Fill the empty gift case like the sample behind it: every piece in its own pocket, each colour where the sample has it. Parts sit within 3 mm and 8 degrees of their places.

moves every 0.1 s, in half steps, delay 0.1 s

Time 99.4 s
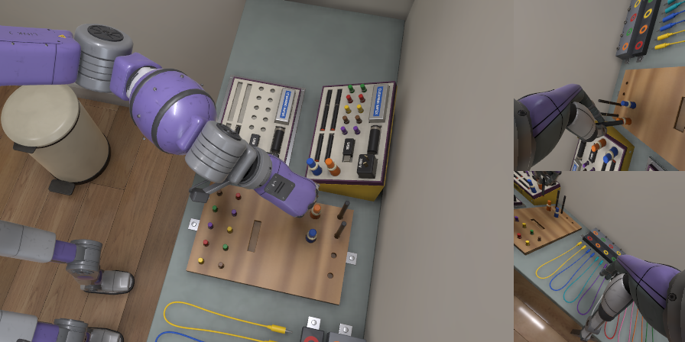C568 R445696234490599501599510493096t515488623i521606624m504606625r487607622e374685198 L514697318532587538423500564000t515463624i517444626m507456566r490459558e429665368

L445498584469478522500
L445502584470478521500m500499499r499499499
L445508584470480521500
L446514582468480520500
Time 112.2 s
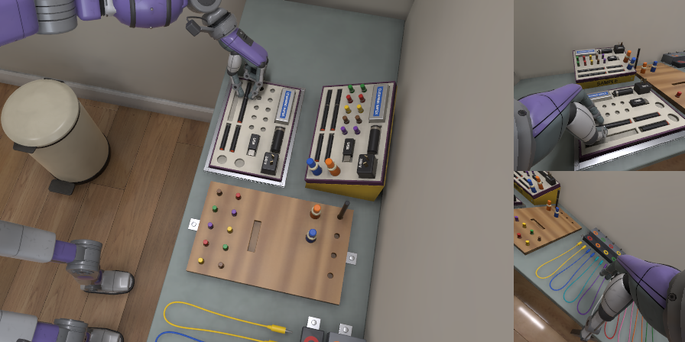C568 R445696234490599500599510493096t515488623i521606624m504606625r487607622e374685198 L489724386492586450401500517004t515467623i516442626m506455562r490457556e403662394

L504452497513504497500t500504501m500501505r500501505
L504434491520510496500t500499500m500501506r500501505e484454537
L509418482525514495500m500500504r500501505e488442537
L513410473530516493500t500498500m500499504r500501504
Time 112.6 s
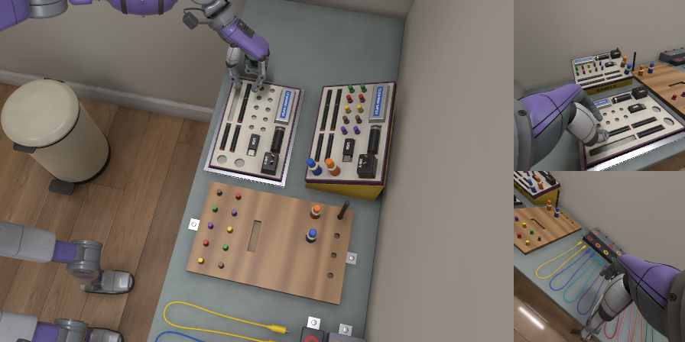C568 R445696234490599500599510493096t515488623i521606624m504606625r487607622e374685198 L489714385491591460402500521010t515471624i516436626m507456569r490459563e400656399

L521408461532518489500m500500502
L525418454531518491500m500500502
L532422444532518489500
L538430436532518489500m500500502
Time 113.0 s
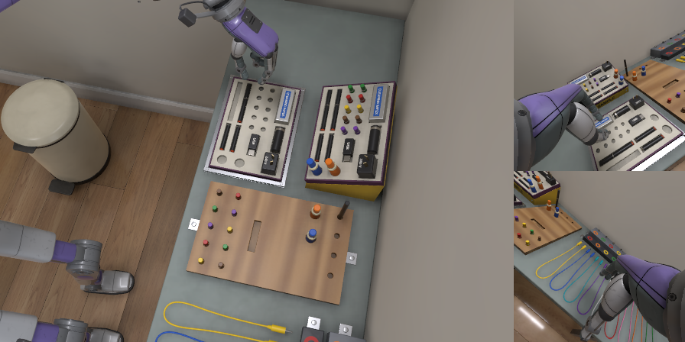C568 R445696234490599500599510493096t515488623i521606624m504606625r487607622e374685198 L494696378494598482405500533009t515470624i516436626m507456572r490459566e400647404

L542442429531518486500
L544450426529516486500
L544460421530516484500m500501501
L547468418530518484500
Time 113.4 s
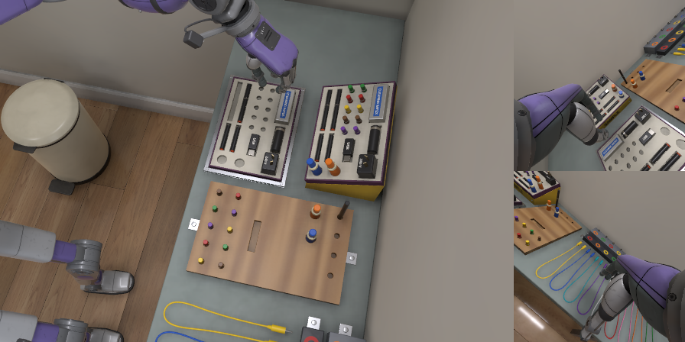C568 R445696234490599500599510493096t515488623i521606624m504606625r487607622e374685198 L503685365502600505410500544009t515470624i516436626m507456574r490459566e410646400

L549478415530518484500
L550486413529518481500
L549494415528518480500
L548502417528518480500
